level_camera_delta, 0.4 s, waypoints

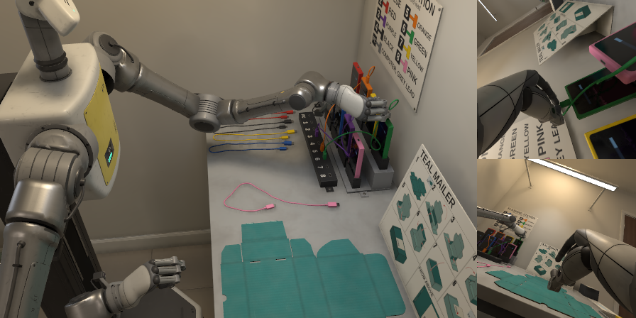R -174 918 662, 82 43 38, 46 -89 1, 9, tips 17 33 122, 18 68 124, 7 47 81, -11 44 71. L 395 757 1080, 97 15 17, -18 8 98, 0, tips 19 -43 121, 20 -59 122, 7 -47 73, -11 -44 66. Base. Camera 1025, -3 65 76, 100 4 0

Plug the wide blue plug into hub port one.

R499509500500500500501t500500500i500500500m500500500r500500500 L500500500500501500508t498510502i498491502m499500506r500500505 B500500500
